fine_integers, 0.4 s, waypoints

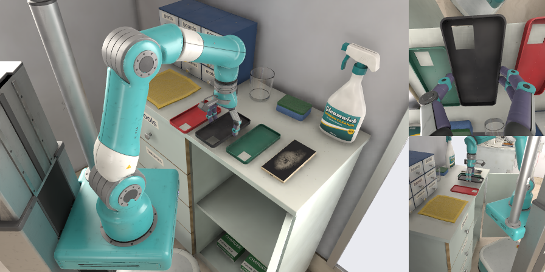R 309 237 899, 0 0 -100, -71 71 0, 74, tips 0 -45 123, 10 43 124, -10 43 124. Camera 271 -464 1478, -2 75 -66, 100 2 -1
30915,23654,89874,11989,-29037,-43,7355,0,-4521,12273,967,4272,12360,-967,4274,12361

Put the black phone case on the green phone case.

37547,20783,89872,12102,-28962,-60,5854,0,-3582,12290,967,3539,12365,-967,3541,12365
